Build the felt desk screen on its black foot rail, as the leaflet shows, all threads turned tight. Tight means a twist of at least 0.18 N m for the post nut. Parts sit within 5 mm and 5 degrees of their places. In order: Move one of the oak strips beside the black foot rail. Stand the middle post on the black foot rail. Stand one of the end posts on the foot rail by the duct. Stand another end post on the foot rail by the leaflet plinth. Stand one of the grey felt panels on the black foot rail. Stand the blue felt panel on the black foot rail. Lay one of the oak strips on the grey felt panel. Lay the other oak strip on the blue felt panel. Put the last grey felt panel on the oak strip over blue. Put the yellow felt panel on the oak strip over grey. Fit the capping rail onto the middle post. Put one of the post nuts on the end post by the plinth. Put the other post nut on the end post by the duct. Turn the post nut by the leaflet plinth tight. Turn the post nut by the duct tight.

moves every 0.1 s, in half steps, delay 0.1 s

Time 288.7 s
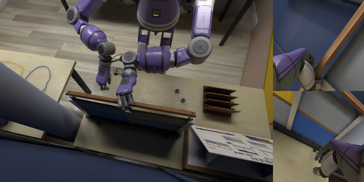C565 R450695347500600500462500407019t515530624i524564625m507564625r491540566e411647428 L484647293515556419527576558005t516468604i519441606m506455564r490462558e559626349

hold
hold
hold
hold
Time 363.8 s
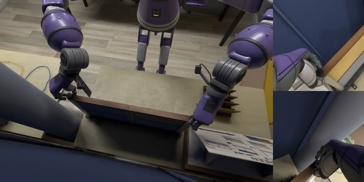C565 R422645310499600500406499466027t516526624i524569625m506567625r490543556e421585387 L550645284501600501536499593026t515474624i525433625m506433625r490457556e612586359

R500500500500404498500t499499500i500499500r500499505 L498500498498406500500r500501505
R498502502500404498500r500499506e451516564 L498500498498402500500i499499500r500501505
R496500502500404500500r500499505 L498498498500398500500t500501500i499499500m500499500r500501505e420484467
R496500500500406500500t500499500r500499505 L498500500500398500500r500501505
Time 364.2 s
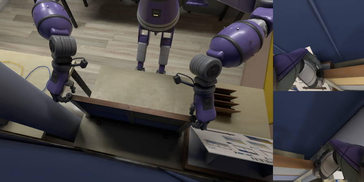C565 R422645310500600500449500414028t515526624i524568625m506569625r490541562e409586401 L550645284500600500469500595027t515474624i524432625m506432625r490458561e602581355

R498498498500408498500 L498500500500398500500r500501504
R498500498500416498500 L498502500502402500500r500501503e402510471
R498500498500418498500 L498502500502400500500
R498500498500428498500 L498500500500406500500
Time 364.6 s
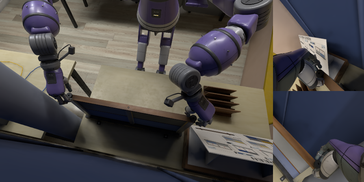C565 R422644310500600500512500401029t515525624i524568625m506569625r490540566e405591407 L550644283499600500413500550028t514475624i524432625m506431625r490460566e584581348

R498502500500444500500 L498504500502418500500
R500500500498464500500 L498502500502448500500
L498502502
L500500502500496500500
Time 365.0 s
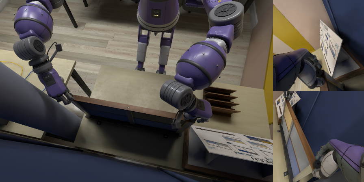C565 R421645310500600500546499411029t515525624i524568625m506569625r490540566e405595405 L549645283499600500400499503028t514475624i524432625m506431625r490460566e567588345

hold
hold
hold
hold
R500500500500502500500t500504500i500496500m500495500 L500500500500504500500t501497500i500504500m500504500
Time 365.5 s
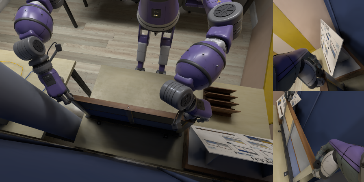C565 R422645310500600500546499411029t515525624i524568625m506569625r490540566e405595404 L549645284499600500400499502028t514475624i524432625m506431625r490460566e567588345

R500500500500504500500 Lt501496500i500505500m500505500
R500500500500506500500t500504500i500495500m500495500 L502500500500504500500
R500500500500508500500t500501500i500499500m500499500 L500500500500508500500t500497500i500503500m500503500
R500500500502526500500t501511497i499495498m500494497r500500499e497484510 L500500500500528500500t500501500i500501500m500501500
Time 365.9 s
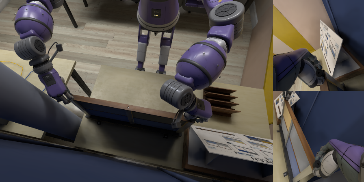C565 R422644310500600499543499410021t515528624i524564625m506565626r490540566e405595405 L549645284499600500400499505021t515472624i524436625m506436625r490460566e567588345

R500500500502546500500t502518494i499493497m500492496r500500497 L500500500500550500500t501488497i499506498m500506498r500500499e549470508
R502500502500564502500t502514496i499494498m500493497 L502500500500574500500t502476492i498512496m500511495r500500497
R502498502498572502500t502515495i499493498m500493497r500500497 L502498500500594500500t503471489i498515495m499513494
R502498500498580500500t502518494i498491497m500491496r500500497 L502498502500604500500t502474490i498513495r500500497
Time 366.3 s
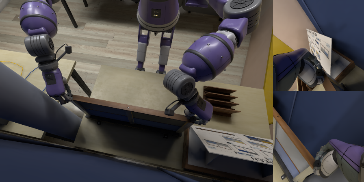C565 R422645310499600500508500400018t515531623i524564625m506563625r490540563e405591407 L549645283500600501411500546017t516469624i524437625m506438625r490460564e577583347

R502498498500584498500t503521493i498489497m500490496 L500498502500604502500t501476491i498514495r500500497e600488531
R502498498500588500500t503523491i498488496m500488495r500500497e524472467 L500498500500606502500t501480493i498513496m501511496r500500497
R500498500500592500500t504525490i498487496m499487495r500501497 L502498500500606502500t500482494i498511497m501509497r500500497
R500498500500592500500t503523491m499488495 L502498500500604502500t500484495i498510497m501508497r500500497e578518533
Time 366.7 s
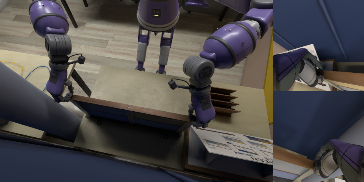C565 R422645310500600500449500414017t515531623i524563625m506563625r490540560e407586403 L549645284500600501469499595016t516469624i524437625m506438625r490460561e597580353

R502498498500592500500t503521492i498488496m499489495r500501497 L502500500500602502500t499487496i498508498m500507497
R502498498500588500500t502520493i498489497m500490496e555490435 L502500500500594502500t499490497i499506498m500505498r500499498
R502500498500584500500t502518494i499490497m500491496r500501498 L504498498498586502500t499492498i499505499m500504499r500499498
R500500500502586500500t502516494i499491497 L502500498498582502500t499493498
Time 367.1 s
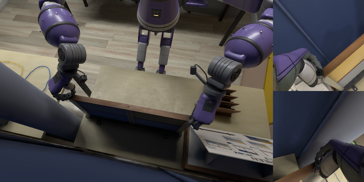C565 R422645310500600499407500463017t515532623i523563625m505563625r490542557e417584391 L550645284501600501540499592017t516470624i524437625m506438625r490459558e611585359

R500500500502588500500t502515495m501492497r500501499 L502500498500578500500r500499499
R502498500500584500500t502514496i498493498m501493498e568516442 L502500498500570500500m500504498
R502498500500574500500m500493497 L500500500500560500500t499493498i499504498m500503498r499498499
R502500502502546500500 L500500502500538500500i499504499
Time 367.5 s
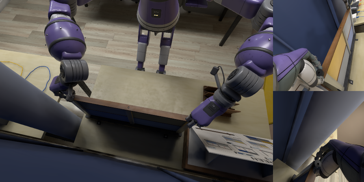C565 R422645310500600500403500524018t515531624i524563625m506563625r490543556e430586379 L550645283500600500581500559018t515471624i524437626m506438625r490458556e612592358

R500500502500518500500 Lt499492498
L500498500t500489497i499506498m500505498
Lt500486496i499508497m500507497
Li499507498m500506498
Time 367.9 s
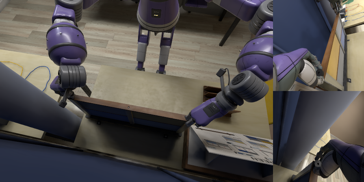C565 R422645310500600500407500538018t515531624i523563625m505563625r490543556e435588375 L550645284500600500587500549018t515470624i524437625m506437625r489457556e610594356

Rt501513496i499493498m500495498 Lt500489497i499506498m500505498
R500500500502498500500t501505498i500497499m500498499 L500498500500498500500t500496499i499502499m500502499
R500500500500494500500t500499500i500501500m500501500 L500498500500494500500t500501500i499500500m500499500
R500500500500480500500t500499500 L500498500500480500500t500502500i500499500e507484505
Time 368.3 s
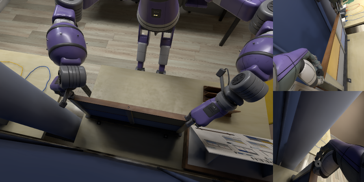C565 R422645310500600500407500536018t515530624i524564625m505563625r490543556e435588375 L550645283500600500586500550018t515471624i524437625m506437625r489457556e610594356

R500498500500462500500t500498500i500502500m500502500 L500498502500464500500t500502500i500498500m500498500
R498500502500438500500t500498500i500502500m500502500e450474540 L500500502500444500500t500502500i500498500m500498500
R500500502500418500500t500497500i500503500m500503500 L500500502500430500500t500503500i500497500m500497500
R500500502500408500500t500498500i500502500 L498500502500422500500t500502500i500497500m500497500
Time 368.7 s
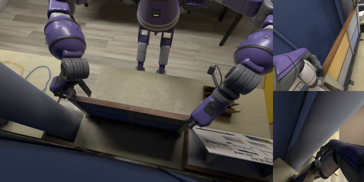C565 R422645310500600500400500503023t515528624i524566625m505566625r490543556e429585380 L550645284501600501567499574023t515473624i524435625m506435625r489457556e612590358

R500500500500408500500m500502500r500499503 L498500500500418500500t500501500m500497500r500501502
R498500500500410498500t500499500r500499505 L498500500500414500500r500502506e469462489
R498500500500406498500i500501500m501501500r500499505 L498500498500404500500i500499500r501503507
R498498500500406498500r500499506e451508566 L498498498500400500500r501502507
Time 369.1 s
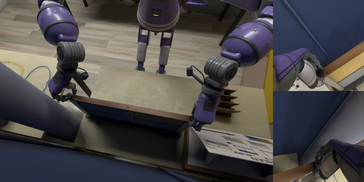C565 R422645310500600501420500440027t515526624i524568625m505568625r490542559e415584393 L550645284500600501513499599028t515475624i524432625m506432625r489458559e609583358

R498500502500404498500r500499505 L498500500500396500500
R498500500498404498500r500499505 L500500498500394500500r500500503
R498502500500408498500 L498502498500394498500e404500467
R496498498500412500500e488520515 L498502500500394498500
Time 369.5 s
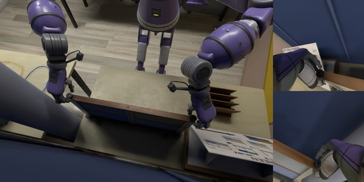C565 R422645311500600500477500403028t515526624i524569625m506568625r490540565e406587405 L550645283499600500442499582028t515475624i524431625m506432625r490460565e595579352

R496500498500418500500 L498500500502396500500
R498498498498428498500 L498500500502402500500
R500504500500440498500 L498504502502412500500
R500500500498458500500 L496502502500438500500
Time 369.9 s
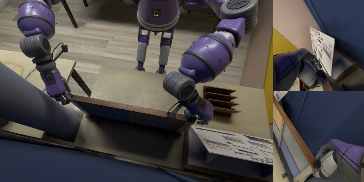C565 R422645310500600500532500405028t515526624i524569625m506568625r490540566e405592406 L550645283500600500403500523028t515475624i524431625m506431625r490460566e575583347

L498500502500472500500
hold
hold
Rt500499500 Lt500501500
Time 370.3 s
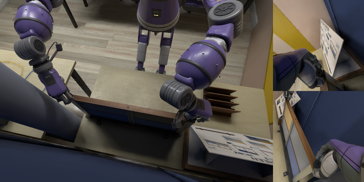C565 R422644310500600499544499410028t515526624i524569625m506568625r490540566e405594405 L549645284499600500400499503028t515475624i524431625m506431625r490460566e567587346

R500502498502502500500t500503500i500496500m500496500 L500502498t500496500i500505500m500505500
R500500498502504500500 L500502498500504500500
R500500500500504500500i500496500m500496500 L500500500500506500500i500505500m500505500
R500500502500508500500t500503500i500496500m500497500 L500498500500508500500t500497500i500503500
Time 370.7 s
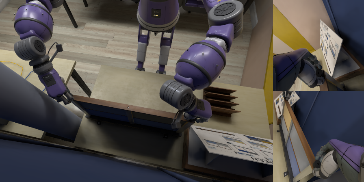C565 R422645310500600500543500410023t515528624i524565625m506565625r490540566e406594404 L549645283500600500400500505022t515472624i524435625m506435625r490460566e567587346

R498500502500526500500m500500501 L500500500500526500500t500494499i499503499m500503499e525482503
R500500500500546500500t501508498i499497499m500496498r500500499e496476515 L500500500500548500500t501484495i499508497m500508496r500500497
R502500500500562500500t502515496i499494498m500493497r500500497 L502498502500576500500t502480493i498510497m500510496
R502500500500574500500t503520493i498491496m499489495 L502498502500598500500t501483494i499509497m500508496r500500497
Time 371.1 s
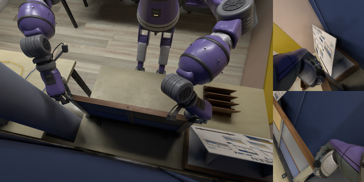C565 R422645310500600500521500402020t515529624i524564625m506564625r490540566e405592407 L549645283500600500405500530018t516470624i524437625m506437625r490460564e572583346

R502500500500582500500i498490497r500500497 L502498502500608500500t501482494i499510497m499509496r500500497e604472528
R502498500500586500500t503521492i498489496m499489495r500500497 L502498502500610502500t500481494i499511497m499510496
R500498500500588500500t503523491i498487496m500489495e526474463 L500498500500610502500t500479493i498512496m500511496r500500497
R500498498500590500500t503523491m500488495r500500497 L500498500500610502500t500480493i498511497r500499497
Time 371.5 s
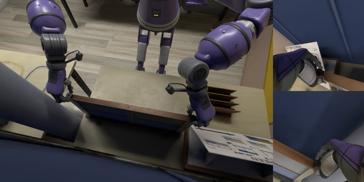C565 R422645310500600500463500407017t515532623i523564625m506563624r490540562e406586405 L549645284500600501453500588016t516469624i524438625m505438625r490460561e593579352

R502498498500590500500t503522492m500489495r500500497 L502498500500608500500t500482494i498509497m500509497e578518533
R502498498500586500500t503520493i498488496m500490496 L504498500500602500500t499485495i498508497m500508497r500499497
R500498500500584502500t503519493i498489496r500501497e552490440 L502498498500594502500t499486496i498507498m500507497r500499498
R502498500500582500500t503517494i499490497m500491496 L502498496500586502500t499488496
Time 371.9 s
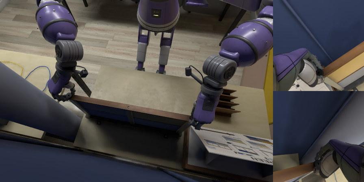C565 R422645310500600500414500448017t515531623i523564625m506563625r490540558e414583395 L550645284501600501529499596017t516469624i524438625m506437625r490459557e609582358

R502498500500582500500 L504498496500580502500t499488497m500506498r500499499
R500500498500586500500t503516495i499491497m500492497r500501499e567510436 L502500498500580502500t499488497i499506498r500499499
R500500498502586500500 L502500500500574502500t498489497
R502498500502576500500t502515495r500501499 L500500500498562500500
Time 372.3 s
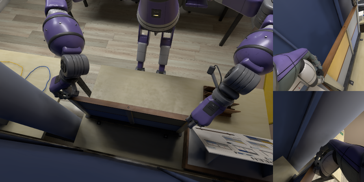C565 R422645310500600500400500507017t515531623i524563625m506563625r490542556e426584382 L550645284500600501577499564017t516470624i524438625m506437625r490457556e612590358

R502500502500552500500r500501499 L500500500498542500500t498490497i499505499m500505498
R500500502500524502500 L500498500500520500500t499491497
Li499504499
hold
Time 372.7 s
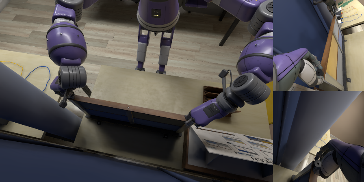C565 R422645310500600500407500538018t515531623i524563625m507563625r490543555e436588375 L550645284500600500590500543018t515470624i524437625m506437625r490457556e609595356

Lt499492498m500504498
R500498500500498500500t501507498i499496499m500496499 L500500500500498500500t499496499i500502499m500502499
R500498500500494500500t500499500i500501500m500501500 L500500500500494500500t500501500i500500501m500500501
R500498500500482500500 L500498502500482500500i500499500m500499500e509484507
R500500500500466500500t500499500i500502500m500502500 L500500502500466500500t500502500i500498500m500498500
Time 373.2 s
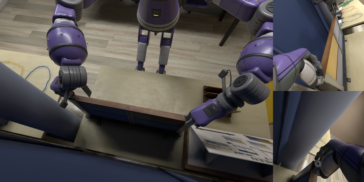C565 R422645310500600500407499536019t515530623i524564625m507564625r490543555e436587375 L550645283500600500589500545019t515471624i524437625m506437625r490457556e609595356

R498500500500444500500t500498500i500502500m500502500 L502500502500448498500t500502500i500497500m500498500
R498500502500418498500t500498500i500502500m500503500e434476554 L500500502500432498500t500503500i500496500m500497500
R500498502500406498500t500498500 L498500502500424500500m500497500
R500500502500404500500m500502500r500499501 L498500500500418502500t500501500i500496500m500497500r500500501
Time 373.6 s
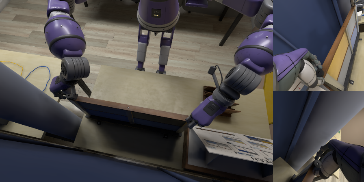C565 R422645310500600500400500497024t515528624i524567625m507566625r490543555e426584382 L550645284501600500568499573024t515473624i524434626m506434626r490457556e612589359

R500500500500408500500t500498500r500499505e439496567 L498500500500414502500e481478494
R500500500500404498500t500498501i499501500r500499505 L498500498500404500500i500499500r500502505
R498500502500402498500r500499505 L498498498500400500500r500501505
R496500502500400498500r500499505e455518562 L498498498500396500500r500501505e430478470
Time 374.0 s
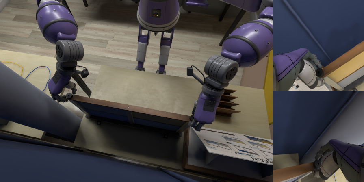C565 R422645310499600501426500433027t515526624i524568625m507568625r490542559e413583396 L550645284500600501512499599029t515475624i524430626m506431626r490458557e608583358

R496500500500404498500r500499505 L498498498500396500500i499501500r500501505
R498500498498410498500r500499504 L498500498500396498500r500501505e406490466
R498502498498418498500 L498502500502400498500
R496500498500420500500 L498500500502398500500
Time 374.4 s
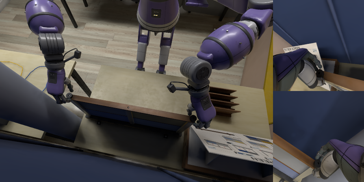C565 R422645311500600500487500401028t515525624i523568625m507568625r490541565e406587407 L550645284499600500441499581028t515475624i524431626m506431626r490459564e592580351

R498500498500422500500 L498504500502396500500e397526476
R500500498500432500500 L498502500500404500500
R500500500500448500500 L498500502500422498500e414526490
R500500500500472500500 L500500502502456500500
